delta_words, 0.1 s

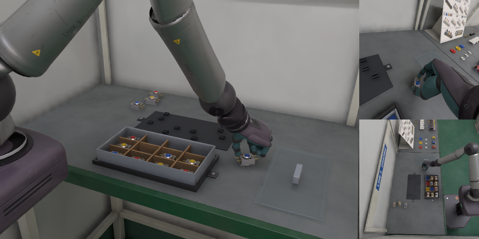R 173 466 788, -7 94 34, 98 0 18, 18, tips 15 24 125, 15 70 126, 7 43 74, -10 40 66, -21 39 59. Camera 501, 0 43 90, 100 0 0

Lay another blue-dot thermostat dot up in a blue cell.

R left 1 down 6 tipaway 0 open 1t500500500i500500500m500500500r500500500l501500500
